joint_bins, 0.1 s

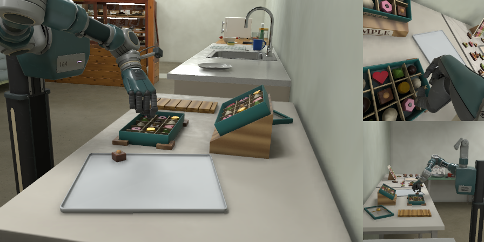R joints 112 36 -117 126 -116 88 -56, 476 -98 67, 0 1 -100, 85 -53 0, 13, tips 18 27 106, 18 66 108, 6 43 74, -10 40 66, -21 40 59. Torso joints 635. Base. Camera 992 -926 352, -42 86 -29, 90 44 3

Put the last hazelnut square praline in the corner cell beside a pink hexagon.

128 135 127 126 129 131 132 34 128 128 128 128 128 128 128 128 128 128 128 128 128 128 128 128 128 128 128
